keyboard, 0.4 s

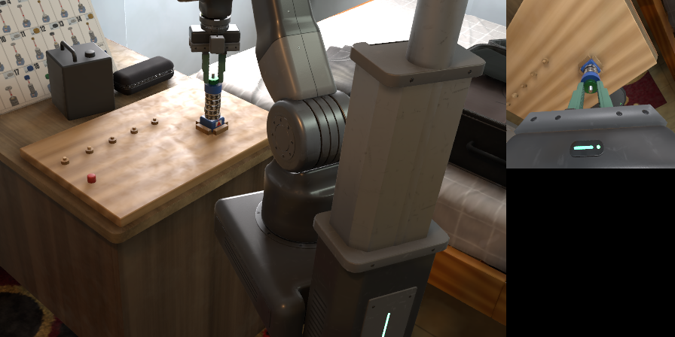R -55 636 1333, 0 100 -1, 98 0 22, 23. Base. Camera 797, 3 55 83, 100 -6 0

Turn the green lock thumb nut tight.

> e45 x23
